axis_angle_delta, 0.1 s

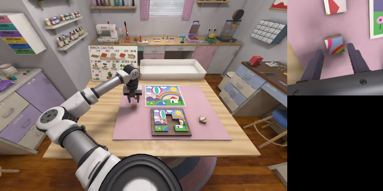R 709 31 63, 0 0 -100, -6 -100 0, 46. Base. Camera 251 -5 569, 70 -5 -71, -7 -100 0

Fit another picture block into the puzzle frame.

position: 0.0 0.0 -0.3; rotation: 0.21 -0.36 0.91 0.1
base: 0.0 0.0 0.0
